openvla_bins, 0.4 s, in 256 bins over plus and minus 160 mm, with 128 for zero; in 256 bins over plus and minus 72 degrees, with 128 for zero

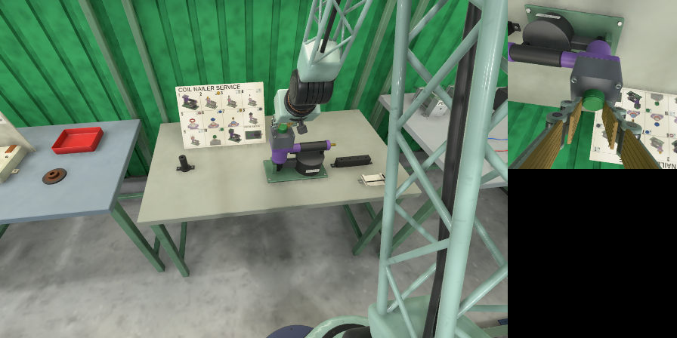R 112 -174 901, -7 7 100, -99 9 -8, 38. Camera 816, 0 -68 -73

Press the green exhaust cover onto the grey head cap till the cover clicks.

128 132 132 128 128 128 41
